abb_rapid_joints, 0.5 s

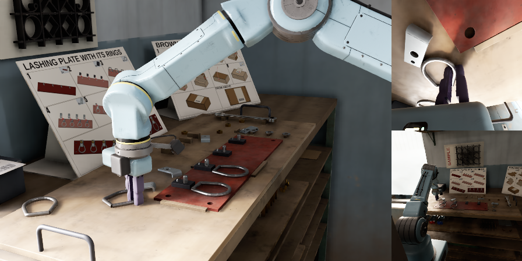R joints -6 58 17 68 -36 66 -64, 689 165 845, 0 -1 -100, -95 33 0, 8. Torso joints 493. Base. Camera 256 816 1187, 41 -87 -26, -91 -42 -2
MoveAbsJ [-6.4,58.4,16.9,67.6,-35.8,66.2,-63.5], vmax, fine, tool0;
g_MoveTo 8.3;
Set_torso [493.3];
Set_base [0.0,0.0,0.0];

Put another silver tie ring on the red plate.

MoveAbsJ [-7.0,57.7,17.0,68.0,-35.8,66.6,-63.0], vmax, fine, tool0;
g_MoveTo 0.0;
Set_base [-0.2,0.0,0.0];
